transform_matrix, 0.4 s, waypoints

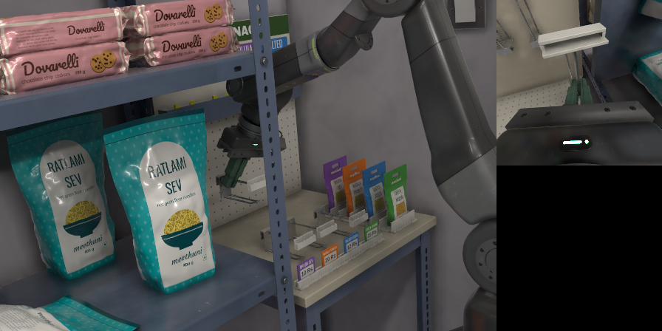R 598 242 178, 32 36 -88, -34 91 24, 4. Base. Camera -539 658 547, 89 -36 -27, -40 -91 -10
matrix: -0.883 -0.340 0.323 0.598 -0.219 0.908 0.357 0.242 -0.415 0.244 -0.876 0.178; gripper: 0.004
base: 0.000 0.000 0.000

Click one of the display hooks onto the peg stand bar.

matrix: -0.879 -0.342 0.332 0.661 -0.216 0.907 0.360 0.255 -0.424 0.245 -0.872 0.301; gripper: 0.006
